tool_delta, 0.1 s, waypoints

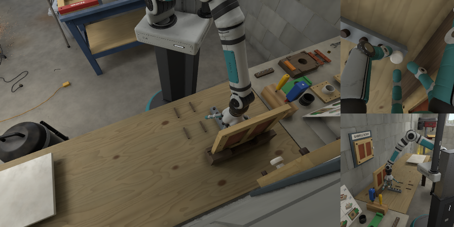R 241 841 401, 0 100 0, -11 0 -99, 40, tips 0 -28 147, 113 -37 129, 16 23 146, -17 22 146, -113 -37 129. Base. Camera 906, -6 86 50, 100 7 0

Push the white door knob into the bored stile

R499500512500500500501t500500500i500500500m500500500r500500500l500500500 B500500500
